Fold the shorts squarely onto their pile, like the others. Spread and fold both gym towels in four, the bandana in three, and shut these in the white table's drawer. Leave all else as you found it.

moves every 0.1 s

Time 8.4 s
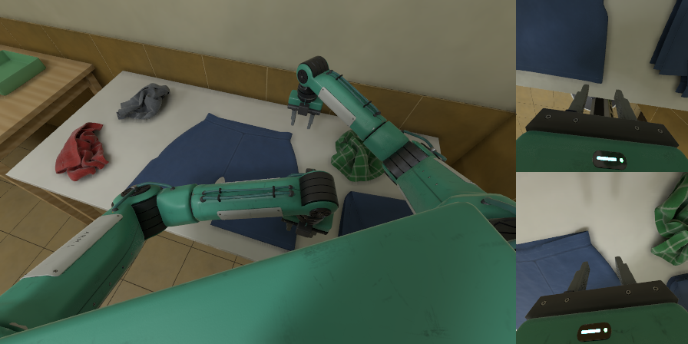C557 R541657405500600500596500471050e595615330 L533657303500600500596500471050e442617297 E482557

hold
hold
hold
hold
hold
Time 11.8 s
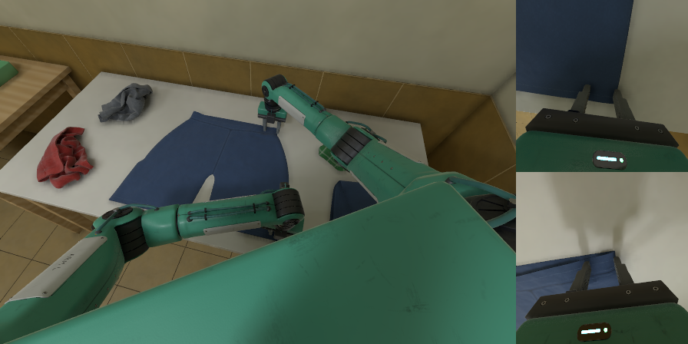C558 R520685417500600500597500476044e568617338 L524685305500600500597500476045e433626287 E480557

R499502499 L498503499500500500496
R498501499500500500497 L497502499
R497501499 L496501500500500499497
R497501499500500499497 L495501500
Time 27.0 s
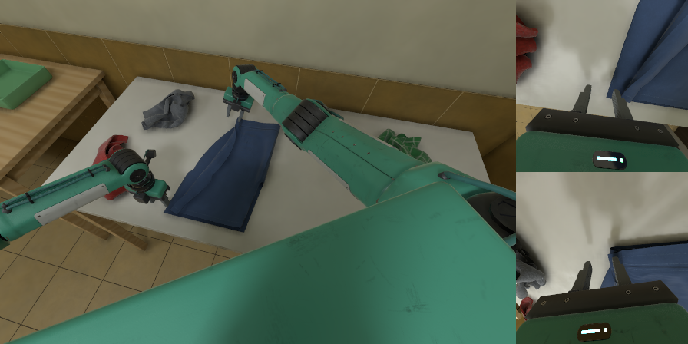C558 R480677428473596507593528477040e536601343 L425679330501600500597500476040e367597260 E480557

R497486497500500500500 L497488501
R500487495500500498500 L500487501
R500487494499500497500 L501487500
R501487494499500497500 L501487500
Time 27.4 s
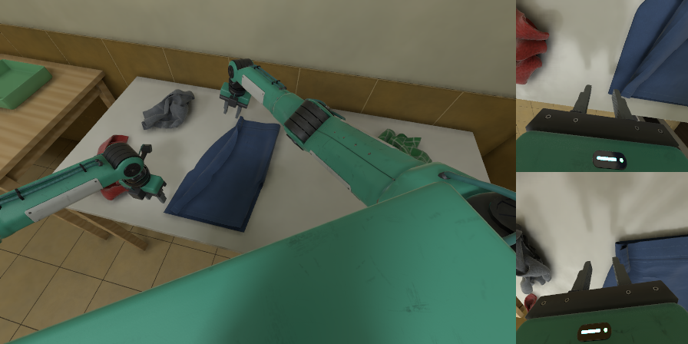C558 R478672427475597506594526477040e537601343 L424673330500600500597500476040e366595260 E480557

R500485493499500497500 L501486500
R501486492499500497500 L502486500
R502486491499500497500 L503486500
R503487490499500497500 L504486500
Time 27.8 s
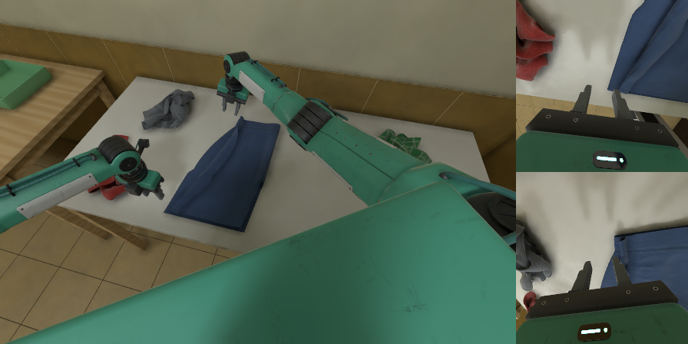C558 R478666425480598505595521476040e540603343 L424668331500600500597500476040e365593260 E480557

R503486489499500497500 L505485500
R503485487499500497500 L505484500
R503485486500500497500e508502502 L506483501
R503488489500500497500 L505487500
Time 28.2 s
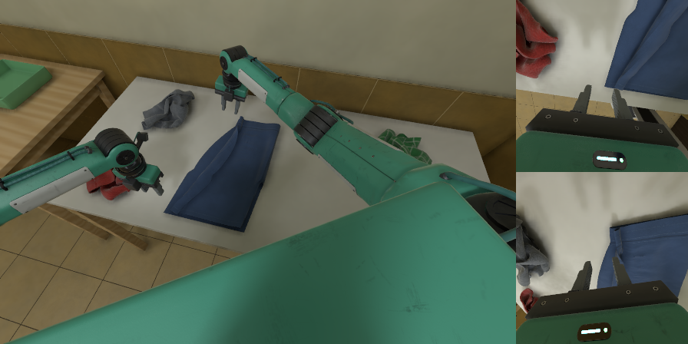C558 R479660420485599504596516476040e545605343 L426661331500600501597500476040e365591262 E480557

R502494494 L503494499
hold
hold
hold
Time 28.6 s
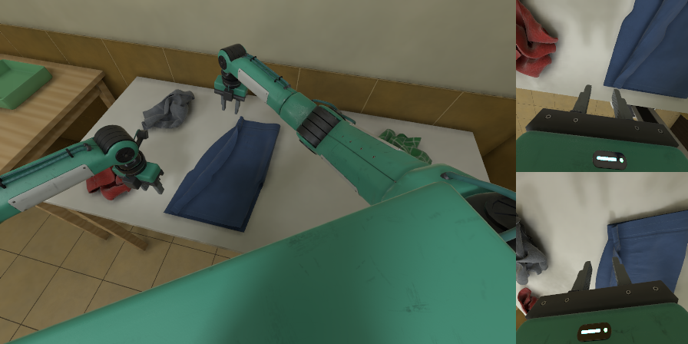C558 R479659418486599504596515476040e546606343 L426660331500600500597500476040e365591262 E480557

hold
hold
R502498499
hold
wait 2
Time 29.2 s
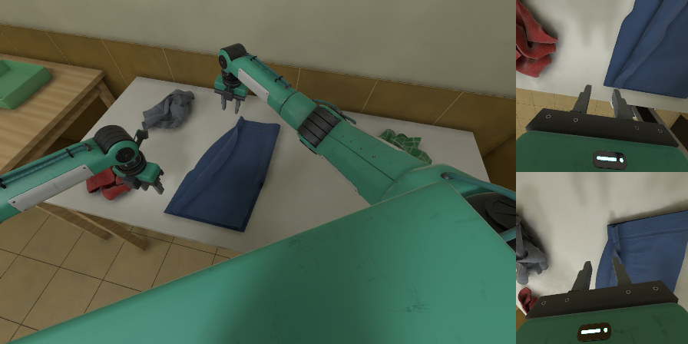C558 R479658419486599504596515476040e546605343 L426660331500600500597500476040e365591262 E480557

R502500490500493500540 L509499503500493500540
R503500481500486499540 L517499506500487500540e511503516
R504500479501484498540 L521499506500484500540
R504500479501484498500 L521499506500484500520
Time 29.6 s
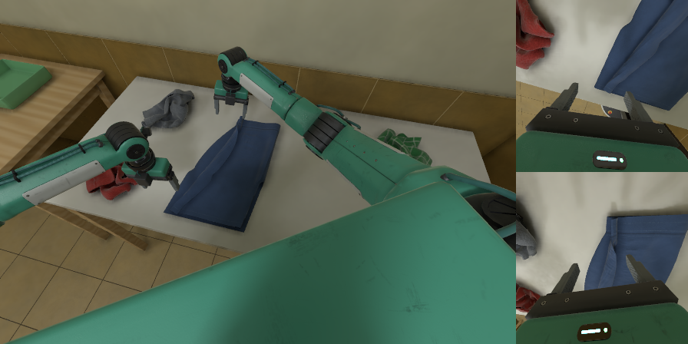C558 R480658411487599502599513495090e550609342 L433659334500600500600500495090e368591266 E480557

R503500480501484498500 L519501505500484500500
R503501480501484498500 L517501505500484500500
R502502481500484498500 L517501505500484500500
R503503483500484498500 L517502504500484500500
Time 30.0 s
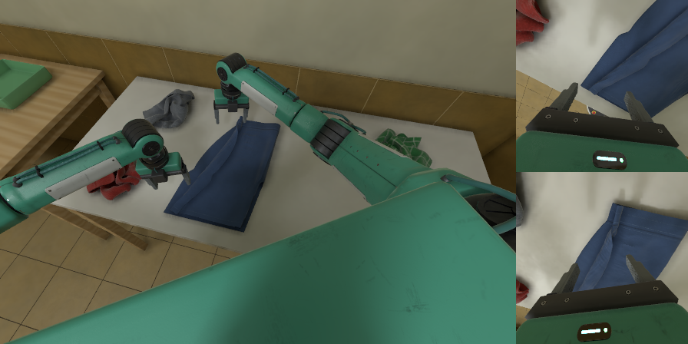C558 R481659404490599500597510520090e555613340 L441660337500600500598500520090e374595271 E480557

R503503483501484498500 L516503503500484500500
R503503483501484498500 L515502503501484500500
R502503484500484499500 L515502503501484500500
R503503485500484499500 L515503503500484500500
